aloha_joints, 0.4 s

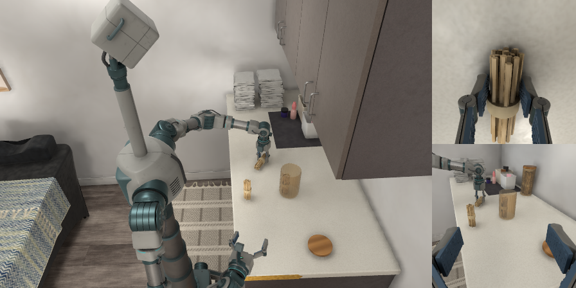R joints 0 27 28 125 -71 80 -50, 380 -247 312, 40 91 -7, 91 -40 8, 96. L joints 51 55 -60 70 -109 80 67, 514 474 21, 0 0 -100, 84 -54 0, 37. Torso joints 536. Base. Camera 316 -912 1299, -4 77 -64, 100 -1 -7
[0.896, 0.964, -1.043, 1.213, -1.901, 1.391, 1.174, 0.39, -0.008, 0.478, 0.494, 2.186, -1.240, 1.398, -0.866, 1.00, 0.536, 0.000, 0.000, 0.000]

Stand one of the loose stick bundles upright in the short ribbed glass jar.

[0.946, 1.027, -1.017, 1.324, -1.876, 1.478, 1.208, 0.25, -0.010, 0.478, 0.496, 2.187, -1.239, 1.398, -0.866, 1.00, 0.536, 0.000, 0.000, 0.000]
